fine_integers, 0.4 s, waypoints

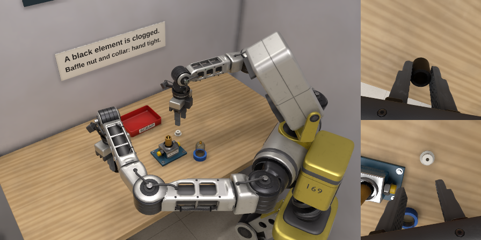R 502 -92 106, 0 1 -100, 10 -99 0, 42. L 539 262 137, 0 0 -100, -19 -98 0, 25. Base. Camera -87 854 1047, 40 -65 -65, -85 -53 1
50244,-9171,10629,-31324,-1592,-55,4177,53943,26202,13690,31242,-3031,-20,2480,0,0,0

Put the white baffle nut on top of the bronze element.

50589,-10836,5481,-31370,-953,60,4177,53948,26220,13687,31245,-3032,-25,1899,6,2,1
